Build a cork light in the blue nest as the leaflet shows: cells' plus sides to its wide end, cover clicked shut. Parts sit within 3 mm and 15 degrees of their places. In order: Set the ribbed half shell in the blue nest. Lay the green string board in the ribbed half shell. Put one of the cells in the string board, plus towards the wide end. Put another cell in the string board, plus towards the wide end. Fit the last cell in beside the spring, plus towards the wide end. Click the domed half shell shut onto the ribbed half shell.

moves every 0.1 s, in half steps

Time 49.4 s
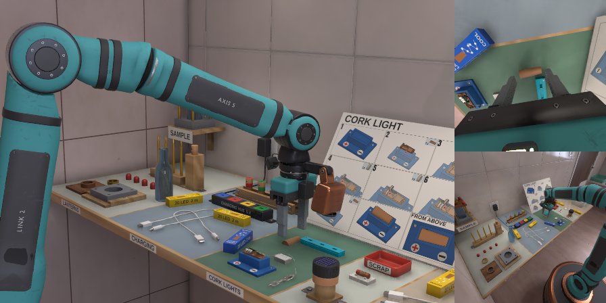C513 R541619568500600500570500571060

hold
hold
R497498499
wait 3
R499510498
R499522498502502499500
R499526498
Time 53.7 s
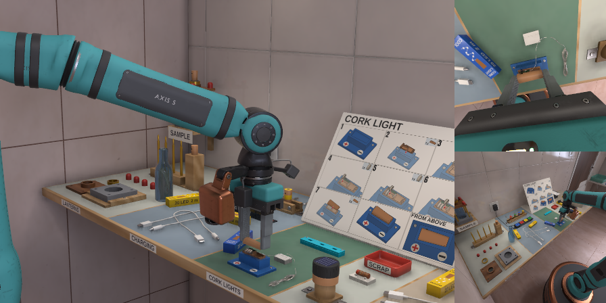C513 R517612533500600499566500424050

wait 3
R498504501
R498510501
R499514498
R499512498
R497510499
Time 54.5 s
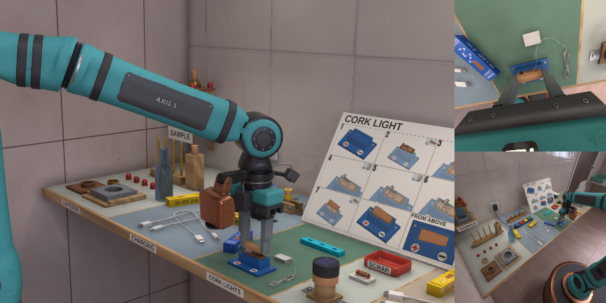C513 R518615533500600499566500424050

R497508499
R497506499
R497506499
hold
hold
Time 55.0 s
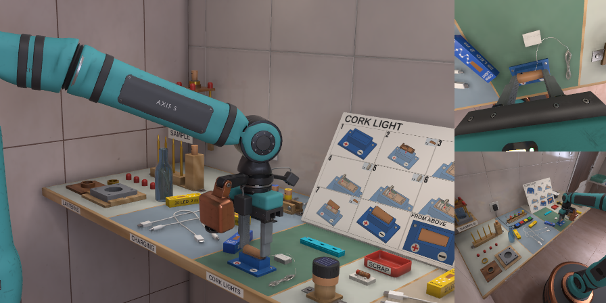C513 R517617533500600499566499424050

R497502499500500500510
R497502499500500500507
hold
hold
R499496498
R501490497
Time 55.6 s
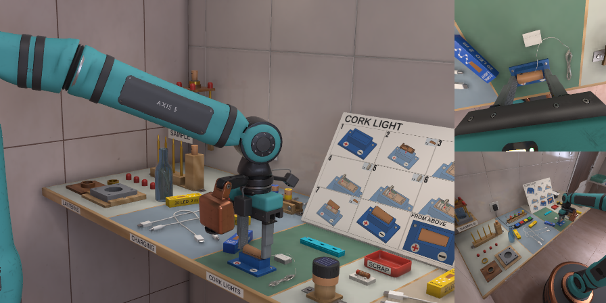C513 R517617533500600499566500424057

R502482496
R502478495
R502478495
R500486496
hold
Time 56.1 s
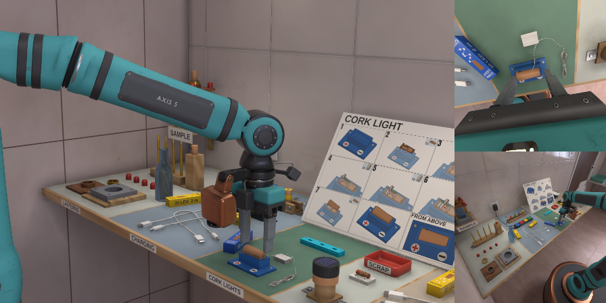C513 R518613533500600499566500424057

hold
R499496498500498500460
R499496498500498500460
R497498499500500500460
R497498499500500500479
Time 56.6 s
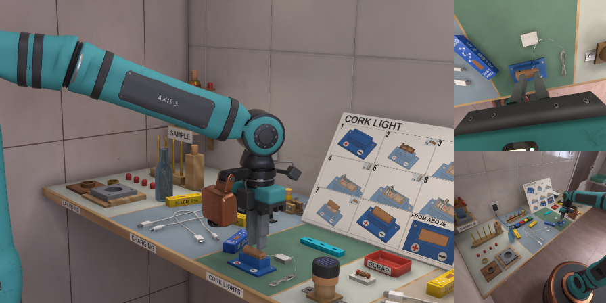C513 R518613533500600499566500425011

hold
hold
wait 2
R497500499
R497508499
R497514499
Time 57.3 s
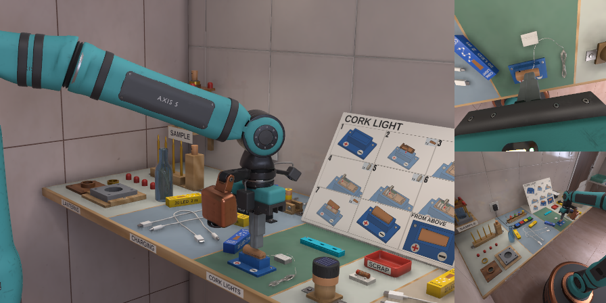C513 R518614533500600499566500425000

R498518501
R497520499
R497526499
R499526498
R499528498
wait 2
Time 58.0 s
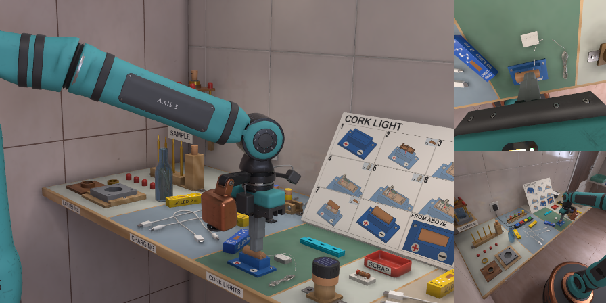C513 R518615533500600500566500425000

R497516499
R497500499
R499470498
R499438498
R497412499
R495410498502500499540
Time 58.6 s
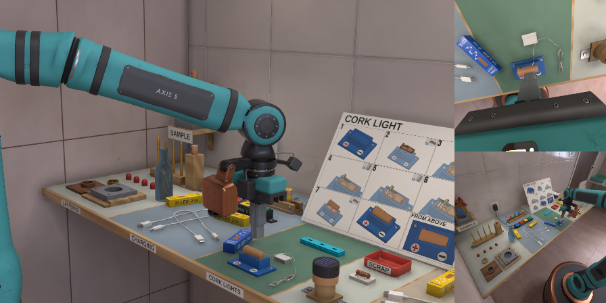C513 R518606533500600499566500425000

R497428499502500499540
R499452498500500500540
R497476499500500500540
hold
R497496499
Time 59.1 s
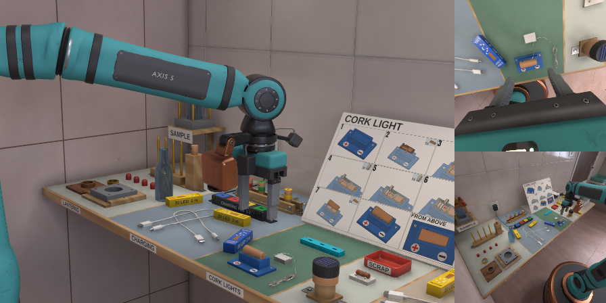C513 R518596533500600500566500425070

hold
hold
hold
hold
hold
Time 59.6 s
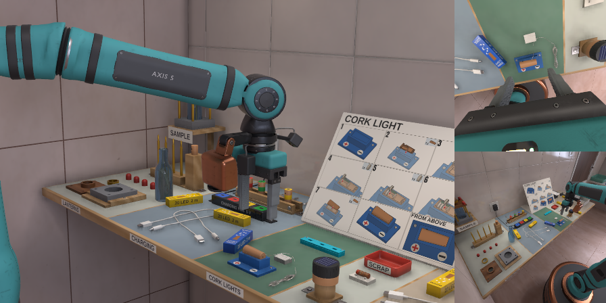C513 R518596533500600500566500425070

hold
hold
hold
hold
hold
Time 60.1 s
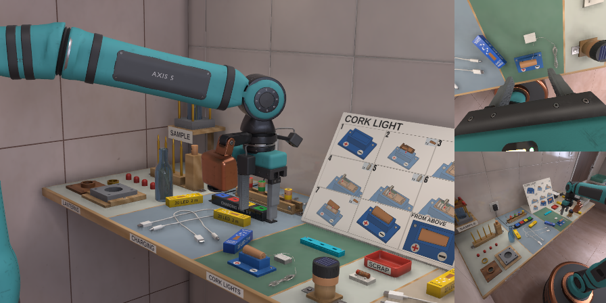C513 R518596533500600500566500425070

done
